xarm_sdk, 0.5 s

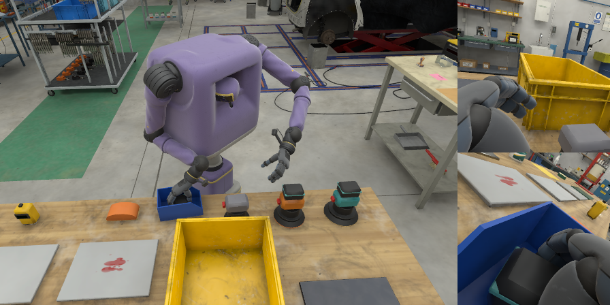R 180 -358 904, 10 -17 -98, -44 -89 11, 54, tips 17 5 106, 26 74 106, 7 74 106. L 432 -92 1064, -37 -70 -62, -81 56 -15, 83, tips 17 11 104, 26 -92 107, 7 -92 107. Camera 908 -836 1828, -54 58 -61, 74 67 -1
right.set_servo_cartesian([179.6, -358.3, 903.7, 173.6, -9.5, -25.0])
right.set_gripper_position(554)
right.move_thumb(17.5, 4.7, 106.0)
right.move_index(26.3, 74.1, 106.4)
right.move_middle(7.2, 74.2, 106.4)
left.set_servo_cartesian([432.1, -92.2, 1063.9, -166.1, -50.5, -135.5])
left.set_gripper_position(850)
left.move_thumb(17.3, 11.2, 104.1)
left.move_index(26.3, -91.9, 106.5)
left.move_middle(7.2, -91.9, 106.5)

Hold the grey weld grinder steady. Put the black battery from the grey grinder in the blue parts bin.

right.set_servo_cartesian([179.6, -359.0, 902.7, 173.5, -9.4, -25.0])
right.set_gripper_position(670)
right.move_thumb(17.2, -4.0, 105.4)
right.move_index(26.3, 82.0, 106.6)
right.move_middle(7.2, 82.1, 106.6)
left.move_thumb(17.3, 12.2, 103.5)
left.move_index(26.3, -92.6, 106.6)
left.move_middle(7.2, -91.8, 106.5)
